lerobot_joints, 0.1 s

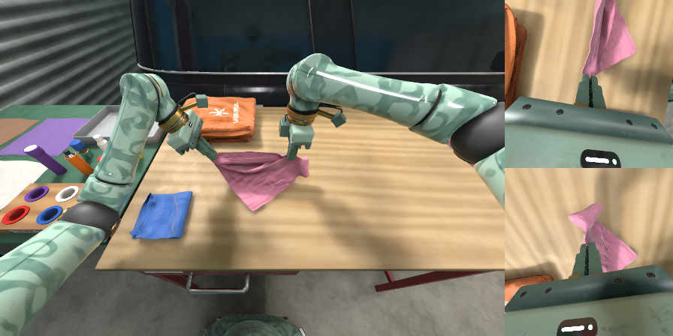R joints 103 27 -87 91 127 -114 12, 550 -113 907, 1 0 -100, -100 1 -1, 3. L joints 61 19 -23 96 123 -143 -169, 552 118 907, 1 -51 -86, -100 1 -2, 3. Torso joints 220. Base. Head 0 49. Camera 198 0 1251, 66 0 -75, 0 -100 0
{"right_j1.pos": 103.4, "right_j2.pos": 27.3, "right_j3.pos": -86.6, "right_j4.pos": 91.1, "right_j5.pos": 127.1, "right_j6.pos": -113.8, "right_j7.pos": 11.8, "right_grip.pos": 3, "left_j1.pos": 60.9, "left_j2.pos": 19.1, "left_j3.pos": -23.2, "left_j4.pos": 96.1, "left_j5.pos": 123.3, "left_j6.pos": -142.6, "left_j7.pos": -168.5, "left_grip.pos": 3, "t1.pos": 220.4, "forward.pos": 0.0, "left.pos": 0.0, "turn_left.pos": 0.0, "pan.pos": 0.0, "tilt.pos": 48.7}

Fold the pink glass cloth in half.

{"right_j1.pos": 101.5, "right_j2.pos": 25.3, "right_j3.pos": -86.4, "right_j4.pos": 85.8, "right_j5.pos": 125.2, "right_j6.pos": -113.6, "right_j7.pos": 8.2, "right_grip.pos": 1, "left_j1.pos": 60.8, "left_j2.pos": 16.4, "left_j3.pos": -21.8, "left_j4.pos": 91.0, "left_j5.pos": 119.4, "left_j6.pos": -143.1, "left_j7.pos": -172.3, "left_grip.pos": 5, "t1.pos": 220.4, "forward.pos": -0.1, "left.pos": 0.0, "turn_left.pos": 0.0, "pan.pos": 0.0, "tilt.pos": 48.6}
